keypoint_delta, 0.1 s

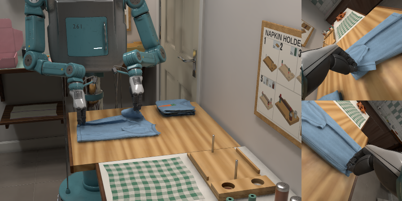R -304 650 1583, -2 99 11, 19 11 -98, 0, tips 15 45 122, 21 52 125, 4 52 124. L -71 607 1637, -3 100 8, -33 -9 94, 0, tips 15 -39 125, 21 -52 126, 6 -50 125. Base. Camera 684, 0 33 94, 100 1 0

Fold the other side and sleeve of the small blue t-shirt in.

R502499494499499506499500506t504526486i498479489m501491496 L504500479504499506500500505t505463480i498525487m499511494 B500500500
